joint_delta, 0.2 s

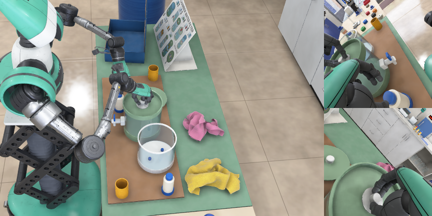R joints 51 29 -63 115 26 -83 51, 455 6 201, 4 0 -100, 94 33 4, 16, tips 15 32 123, 23 63 125, 5 64 125, -10 43 56, -22 42 51. L joints 28 63 -42 124 84 -62 -37, 349 139 164, 0 0 -100, -17 99 0, 39, tips 15 -20 125, 24 -73 125, 7 -74 125, -10 -41 66, -21 -39 59. Torso joints 319. Base. Camera 347 -1291 1536, 11 68 -72, 99 -10 5

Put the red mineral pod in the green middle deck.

R501500502501502498499502t500499500i499502500m500502500r500500500l500500500 L500500500500500500500501t500500500i501499500m500500500r500500499l500500500 B500500500
